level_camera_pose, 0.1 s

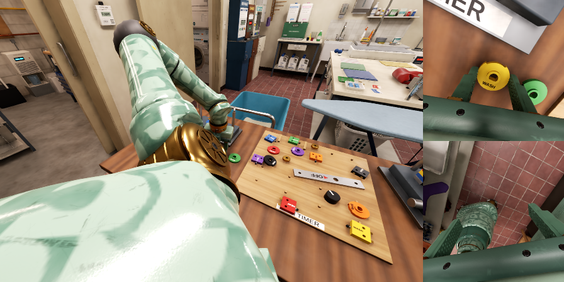R 389 301 -323, 0 100 0, 12 0 -99, 110. L 31 458 518, 3 100 7, 95 -1 -30, 50. Base. Head 83 38. Camera 475, 0 62 78, 100 0 0
R597575169500600500512500401110 L508615379503600507595499470050 B500500500 E500500

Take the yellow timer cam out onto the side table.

L508615379503600507595499470060
